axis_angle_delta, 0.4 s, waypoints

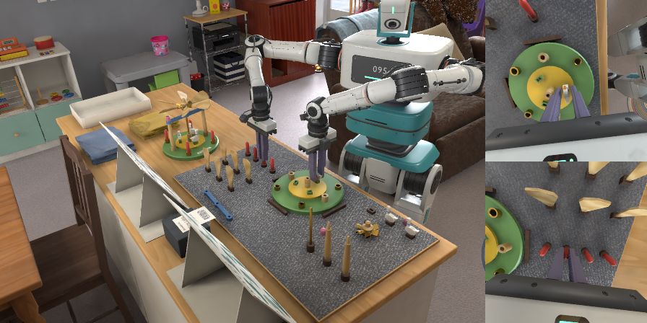R 344 -351 59, 0 0 -100, -26 -96 0, 12. L 356 -100 71, 0 0 -100, -96 27 0, 25. Base. Camera 1406 550 889, -62 -59 -52, -66 75 -7

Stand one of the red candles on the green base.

right position: 0.9 0.2 3.0; gripper: 0.0
left position: 0.0 0.0 2.8; rotation: -0.05 -0.98 -0.19 0.1
base: 0.0 0.0 0.0
